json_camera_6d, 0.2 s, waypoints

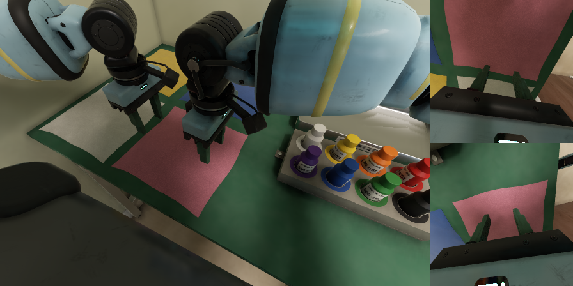R -6 10 399, -1 62 78, -49 68 -54, 50. L -159 -54 454, 0 62 79, -50 68 -53, 50. Base. Head 25 52. Camera 389, 0 -62 -79
{"right": {"position": [-0.006, 0.010, 0.399], "rotation": [0.869, 0.391, -0.302, -0.494, 0.679, -0.543], "gripper": 0.050}, "left": {"position": [-0.159, -0.054, 0.454], "rotation": [0.866, 0.393, -0.310, -0.500, 0.684, -0.531], "gripper": 0.050}, "base": [0.000, 0.000, 0.000], "head": [0.435, 0.906]}

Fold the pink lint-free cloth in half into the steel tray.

{"right": {"position": [-0.004, 0.019, 0.414], "rotation": [0.867, 0.394, -0.304, -0.498, 0.677, -0.542], "gripper": 0.050}, "left": {"position": [-0.157, -0.045, 0.468], "rotation": [0.866, 0.393, -0.310, -0.500, 0.683, -0.532], "gripper": 0.050}, "base": [0.000, 0.000, 0.000], "head": [0.432, 0.906]}
